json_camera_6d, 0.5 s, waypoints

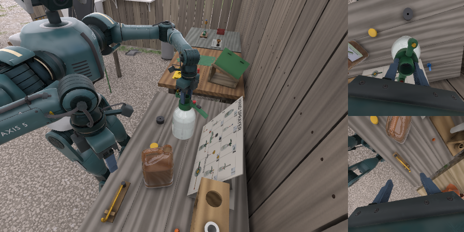R -187 112 472, -3 73 68, 71 50 -50, 73. L 58 -81 840, -4 73 68, 67 -48 56, 37. Base. Camera 746, 3 -74 -68
{"right": {"position": [-0.187, 0.112, 0.472], "rotation": [0.702, -0.469, 0.536, 0.711, 0.497, -0.498], "gripper": 0.073}, "left": {"position": [0.058, -0.081, 0.840], "rotation": [-0.738, -0.481, 0.474, 0.674, -0.485, 0.558], "gripper": 0.037}, "base": [0.000, 0.000, 0.000]}

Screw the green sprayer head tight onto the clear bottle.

{"right": {"position": [-0.186, 0.111, 0.472], "rotation": [0.702, -0.468, 0.536, 0.711, 0.497, -0.497], "gripper": 0.073}, "left": {"position": [0.057, -0.077, 0.844], "rotation": [0.142, -0.659, 0.739, 0.989, 0.126, -0.078], "gripper": 0.028}, "base": [0.000, 0.000, 0.000]}
